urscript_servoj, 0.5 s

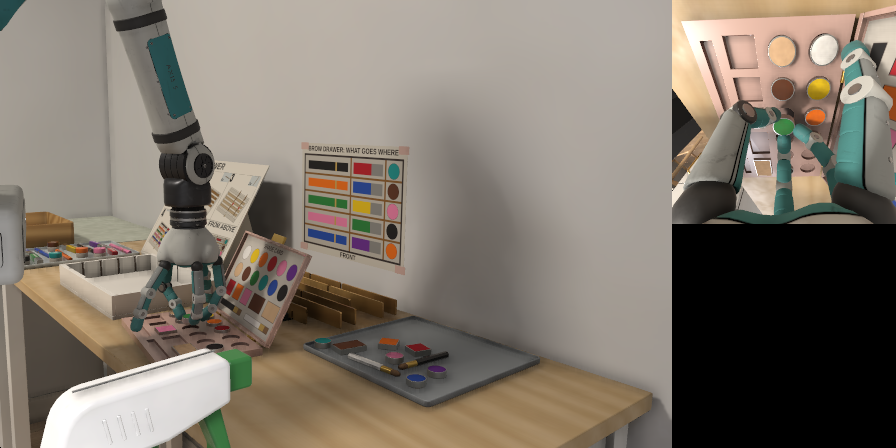R joints -30 31 128 -1 22 82, 408 199 38, 0 0 -100, 62 -78 0, 24, tips 0 -20 146, 94 -31 143, 12 16 146, -12 17 146, -94 -30 143. Torso joints 681. Base. Camera 178 -809 347, 44 88 -15, 90 -44 2
servoj([-0.5210, 0.5342, 2.2291, -0.0102, 0.3772, 1.4304])
rq_move(216)
set_thumb([0.000, -0.020, 0.146])
set_index([0.094, -0.031, 0.143])
set_middle([0.012, 0.016, 0.146])
set_ring([-0.012, 0.017, 0.146])
set_little([-0.094, -0.030, 0.143])
set_torso([0.681])
set_base([0.000, 0.000, 0.0000])

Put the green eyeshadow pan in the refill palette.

servoj([-0.5212, 0.5376, 2.2273, 0.0000, 0.3726, 1.4239])
rq_move(239)
set_thumb([0.000, -0.015, 0.144])
set_middle([0.009, 0.013, 0.144])
set_ring([-0.010, 0.014, 0.145])
set_base([0.000, 0.000, -0.0001])
